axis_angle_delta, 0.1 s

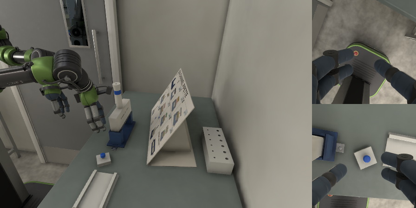R 595 0 159, 30 -9 -95, 24 -96 17, 44, tips 0 -31 145, 12 30 147, -12 30 146. L 364 110 120, 11 13 -99, 37 -93 -8, 26, tips 0 22 145, 12 -21 147, -12 -21 147. Base. Camera 862 -497 533, -12 87 -47, 99 14 2

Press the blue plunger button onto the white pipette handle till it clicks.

right position: -0.1 -2.1 -5.4; rotation: 0.26 0.54 -0.80 21.9; thumb: 0.0 0.1 0.0; index: 0.0 0.0 0.0; middle: 0.0 0.0 0.0
left position: 0.0 0.0 0.0; gripper: 2.6; thumb: 0.0 0.0 0.0; index: 0.0 0.0 0.0; middle: 0.0 -0.1 0.0
base: 0.0 0.0 0.0
